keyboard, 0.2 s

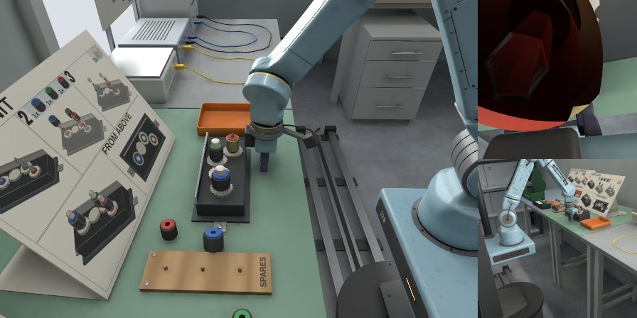R 50 477 550, -1 100 0, 4 0 100, 15. Camera 491, -1 64 77, 100 1 0

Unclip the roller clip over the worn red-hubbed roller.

> z12
